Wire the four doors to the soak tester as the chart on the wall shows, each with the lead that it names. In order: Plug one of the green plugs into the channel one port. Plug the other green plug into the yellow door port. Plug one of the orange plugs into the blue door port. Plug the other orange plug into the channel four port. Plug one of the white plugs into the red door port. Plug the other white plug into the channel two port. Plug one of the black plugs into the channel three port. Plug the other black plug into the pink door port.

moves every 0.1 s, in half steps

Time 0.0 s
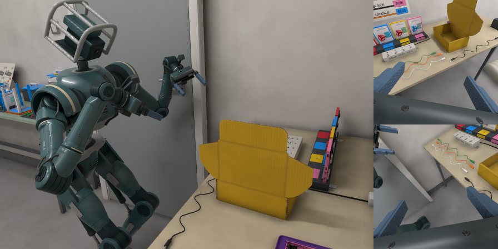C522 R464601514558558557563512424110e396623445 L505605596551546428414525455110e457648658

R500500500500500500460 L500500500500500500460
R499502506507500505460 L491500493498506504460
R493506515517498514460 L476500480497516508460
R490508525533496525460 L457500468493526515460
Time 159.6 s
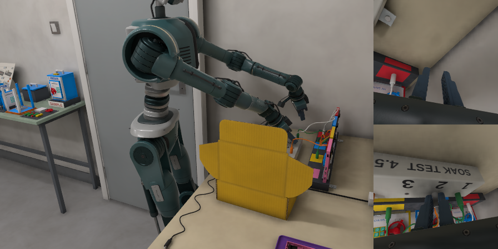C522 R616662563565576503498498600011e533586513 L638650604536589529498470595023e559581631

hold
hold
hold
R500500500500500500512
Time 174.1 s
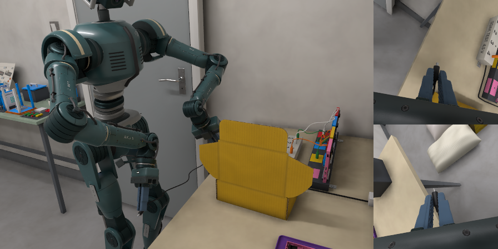C522 R457659449491582443446544571011e419575432 L527645532546584528589459478010e531574583

R491492533508534459500 L540474500476470484500
R493492535508534461500 L540476496477470486500
R497492536510534461500 L540476494479472486500
R499488536510534461500 L539478492479472486500
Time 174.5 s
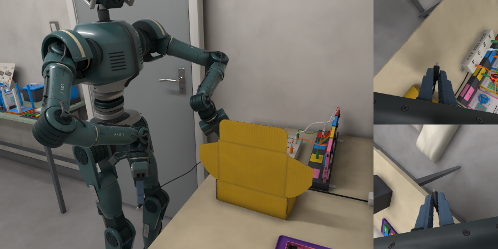C522 R456657456502586449479550584011e412578431 L535640532548584524586449504010e532573587

R501486536510536461500 L537478490478470484500
R506486538510536461500 L535478487479470486500
R508484537512536463500 L535478483479470486500
R510480537512536463500e488514505 L534478481481470486500
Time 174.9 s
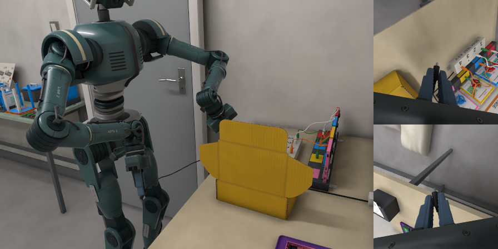C522 R456654464514588454515544588011e407581432 L543635529552583522577444531010e532572588

R510478537512536463500e493514507 L534478479481470486500
R512476539512536463500 L534476475481470486500
R512474537513536465500 L533476471483468486500
R511472535513538465500 L531478469483468488500e497494468
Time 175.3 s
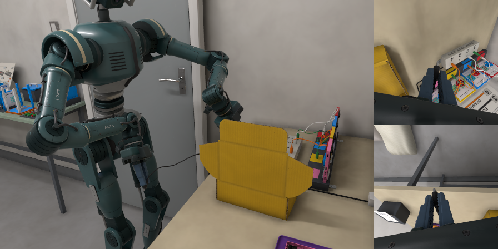C522 R459649472525586456548528583011e405585434 L550630524555581523562443554010e532572585

R511470533513538465500 L531478465483470488500
R513468531511538467500 L528478461483470488500
R513466527511536469500 L526478459485472487500
R512470521509530473500 L520482462487476489500
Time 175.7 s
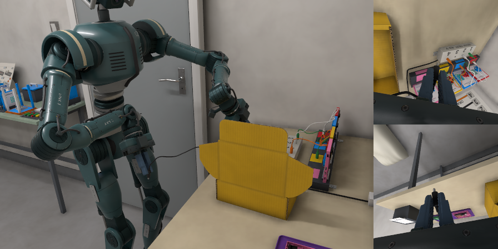C522 R461642478534583456573507568011e405591438 L556626516556579525543446573010e530572577

R512474517508524477500 L515484466489480491500
R509480511504520484500 L507488473493486495500
R507486507503514488500 L506492479496490496500
R502494504e506500501
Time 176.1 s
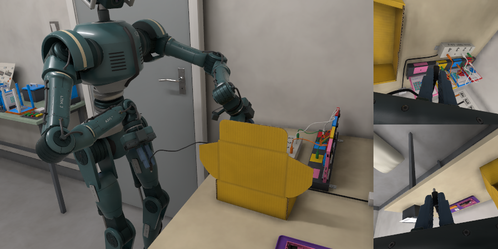C522 R463638481538580454582494557011e406594440 L558623510556578527532449580010e528571570

R500498502502502498500
R500498500 L500500500
L500500500500500500500
hold
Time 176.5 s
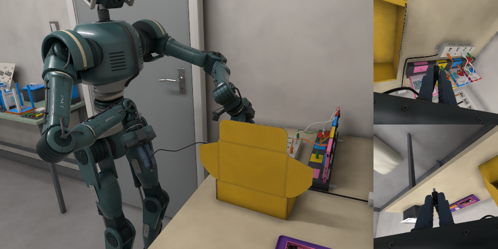C522 R463637481538580454583493556011e407594440 L558623509556578527531449580010e528571570

hold
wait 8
B502502502
B505506510
B511513520
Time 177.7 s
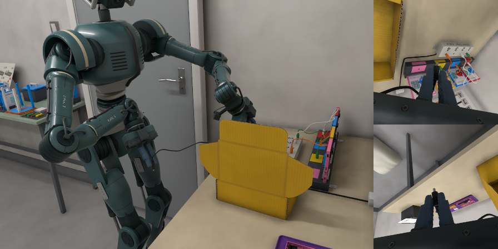C522 R466637482539580455582492557011e409594440 L561623512556578528530449581010e529571571

B516520531
B521527540
B524531547
B527535552
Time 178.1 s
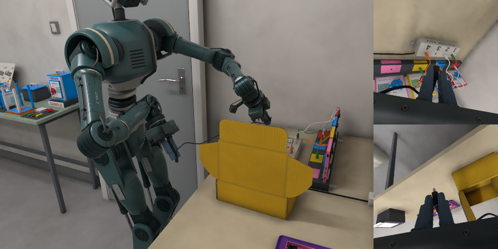C522 R488637494544580460574493567011e433594444 L579623535552578535520449584010e539571587

B528537555
B528537556
B527536555
B525534551
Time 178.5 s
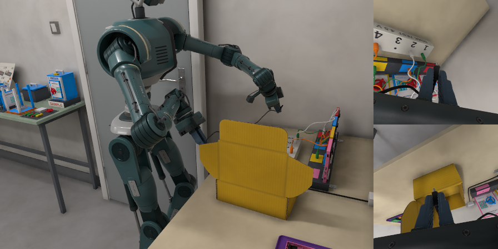C522 R515637513550580467563493578011e469594455 L598623568546578543506449586010e550571613

B523530545
B519524537
B514518528
B509511517
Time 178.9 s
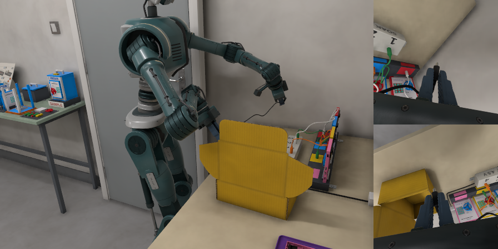C522 R530637527553580472555493583011e492594466 L607623590541578547498449586010e555571632

hold
hold
hold
hold
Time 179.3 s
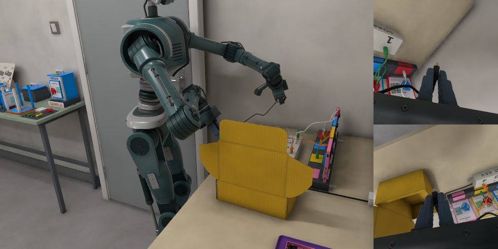C522 R531637527553580473554493584011e495594467 L607623590541578547497449586010e556571634

hold
hold
hold
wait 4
R502498498 L502500498
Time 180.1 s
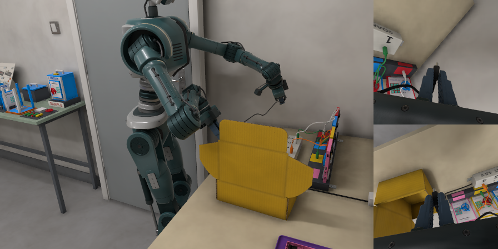C522 R531637527553580473554493584011e495594468 L607623591541578547497449586010e556571634

R511484491502504504500 L511496491500502500500
R527468483507510507500 L522492482498504500500
R542448476511518511500 L537488468496506502500
R556436473513524513500 L550488459494508503500
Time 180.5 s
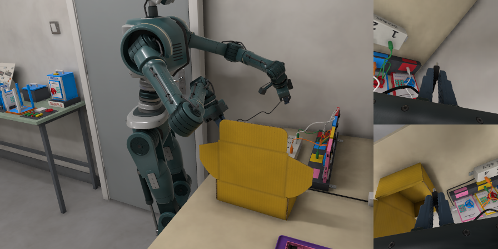C522 R537629524546585473562492578011e496590466 L613621586542579545500450587010e556570630

R570426479513528513500e544464502 L560484450494512501500
R582426492511530513500e574448515 L565484448492512499500
R593442511503528512500e600432533 L565484450488512497500
R605468524495524507500e607422550 L560490452485512495500
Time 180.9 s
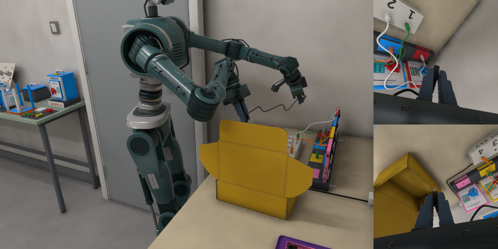C522 R555617523532590469577494563011e510580468 L626618576545581537507456589010e556566617

R611502528488518501500e596424561 L550494459483512494500
R610530520482510496500e575450567 L539496466483510492500
R609552506479502494500e548486562 L528500473483506490500
R606564494481496492500e532508557 L520504476483504492500
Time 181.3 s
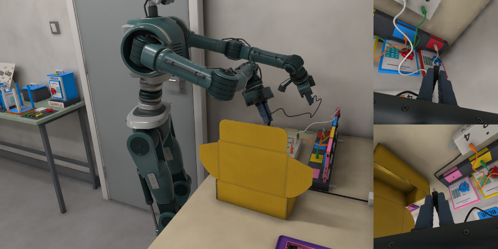C522 R578623526531584456581501558011e527570482 L633618569552582524510466594010e555564611

R603568480483490492500e521514546 L516506476483504492500
R599572468485486491500e510524537 L512506477485504493500
R594574457489482493500e500530526 L506508475485504493500
R586576450491480493500e496530518 L501508472483502494500
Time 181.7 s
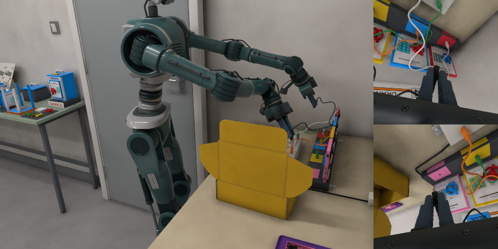C522 R598637519539578451576503565011e530574491 L635619564556582514512476596010e554565612

R575576443497478492500e490526505 L497510470483502494500
R561576440501478494500e488524497 L495512468483502494500
R547568445504482496500 L491512469485502493500
R534560457504486496500 L489510471487502495500
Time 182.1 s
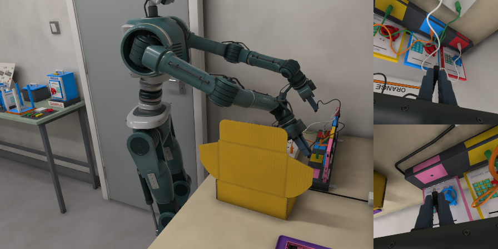C522 R611651508548576457568499574011e528578492 L634621557559580504512487598010e554568614

R521548470502490498500 L490508475490500497500
R512538481 L492506483492500497500
R505522491500496500500 L497502488
L500502498
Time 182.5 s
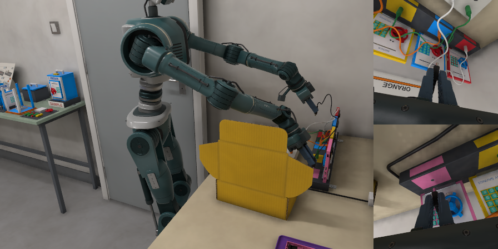C522 R614657504550576459565498576011e527581494 L632622554561579500512491599010e554570615

hold
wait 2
R500500500
hold
R500502500
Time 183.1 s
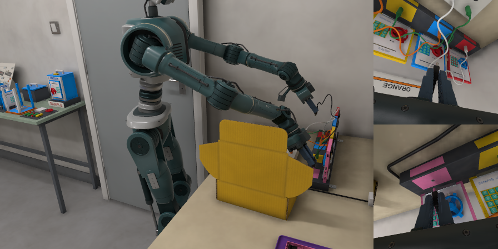C522 R613657504550576459565498576011e527581494 L632622554561580500512491599010e554570614

R500508502
R498512502
R498512502
R498512500
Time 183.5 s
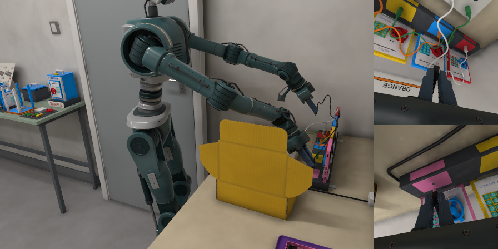C522 R613659504550576459565498576011e527582495 L632622554561580500512491599010e554570614

R498512502
R498512502
R500510500
R500508498
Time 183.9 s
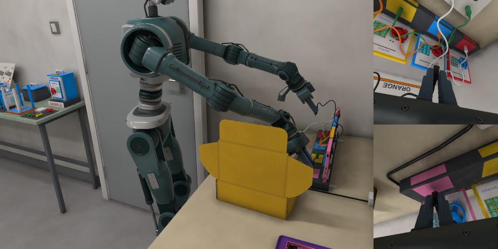C522 R613662504550576459565498576011e527584496 L632622554561580500512491599010e554570614

R500508500
R500510502
R498514500
R498516500
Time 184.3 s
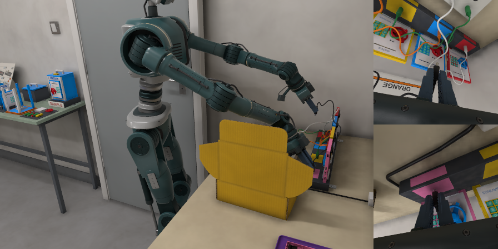C522 R613663504550576459565498576011e527584498 L632622554561579500512491599010e554570614

R498520500502500502500
R496522500
R496526500
R496526500
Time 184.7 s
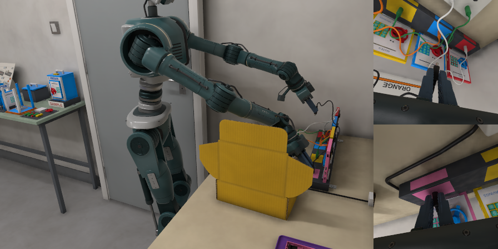C522 R613664504551575459565498576011e527585499 L632622554561579500512491599010e554570614

R494520501
hold
hold
R496514502
R496508502
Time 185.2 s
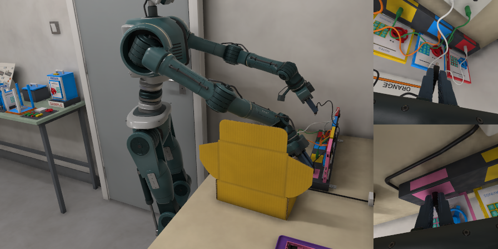C522 R613664504551575459565498576011e527586499 L632622554561579500512491599010e554570614

R498502502
R498498502
L500498500
hold
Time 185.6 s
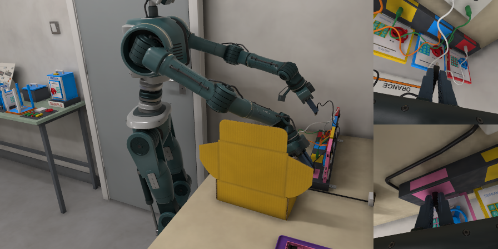C522 R613664504550576459565498576011e527585498 L632622554561580500512491599010e554570614

hold
R498498502
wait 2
R498498502500500500513
hold
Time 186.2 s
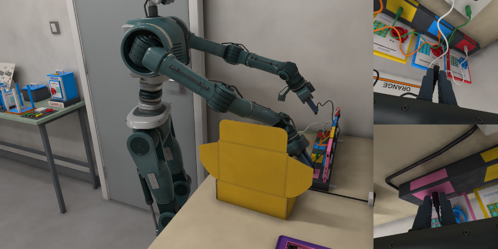C522 R613664505550577459565498576020e527585498 L632622554561580500512491599010e554570614

R498500500
hold
hold
hold
R496490504 L502502502
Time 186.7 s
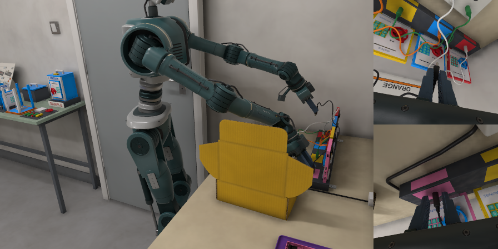C522 R613664505550577459565498576024e527585498 L632622554561580500512491599010e554570614

R489470511e502480474 L504506504498500502500
R478442518500500502500e502468456 L507512505496498504500
R470418523e503458447 L509516507496498504500
R466398521497500508500 L505524506494498505500
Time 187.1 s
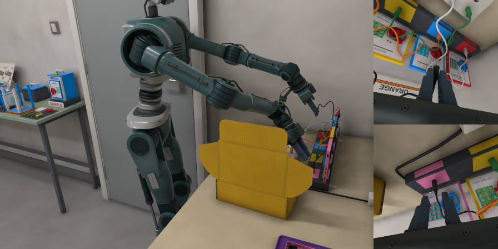C522 R608651509549577459565499576024e527580490 L634625555559581499511494599010e553570613

R465386511492500517500 L496534502494498505500
R449396495492498519500 L473548493494498503500
R420424480495496515500e473456428 L441558475496500496500
R403460473499494508500e456472422 L416562466497500492500
